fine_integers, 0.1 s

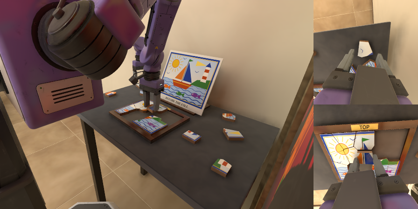R 395 -73 852, 0 0 -100, 8 -100 0, 43. L 614 229 846, 0 0 -100, 95 -32 0, 68. Base. Camera -75 -531 1179, 66 60 -44, 68 -73 2
39480,-7325,85215,31385,1278,36,4280,61379,22916,84645,25474,18370,-36,6795,0,0,0

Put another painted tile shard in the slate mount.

39398,-7351,84902,31384,1272,41,3690,61423,22827,84327,25478,18350,-21,6795,20,0,0
